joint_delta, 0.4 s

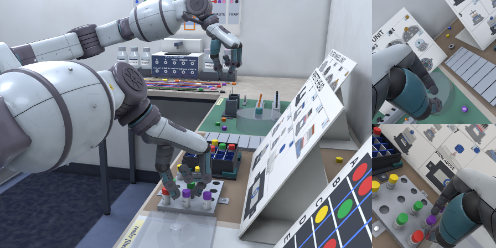R joints 131 29 -91 112 57 -71 67, 738 89 54, 5 2 -100, 93 37 6, 12, tips 22 35 153, 23 81 155, 9 54 93. L joints -18 100 71 80 103 -72 -16, 723 674 201, -1 0 -100, -97 25 1, 1, tips 21 -42 153, 24 -73 155, 9 -55 93. Torso joints 280. Camera 906 -564 407, -24 92 -30, 97 25 0

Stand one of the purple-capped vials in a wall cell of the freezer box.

R500500500500499500500495t500504500i500496500m500500500 L500500500500500500500499t500500500i500500500m500500500
